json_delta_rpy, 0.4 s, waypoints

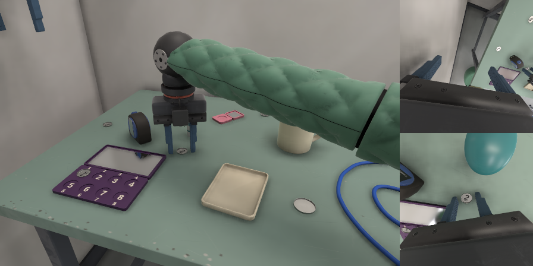R 722 -35 813, 0 0 -100, 36 -93 0, 40. L 792 399 1060, 0 0 -100, 0 -100 0, 110. Camera 245 -208 1131, 84 23 -49, 25 -97 -1

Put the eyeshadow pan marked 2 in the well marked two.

{"right": {"position": {"x": 0.0, "y": -0.2, "z": -0.3}, "grip": 0.24}, "left": {"position": {"x": 0.0, "y": 0.0, "z": 0.1}, "rotation": {"roll": -0.1, "pitch": -0.1, "yaw": 0.0}}}
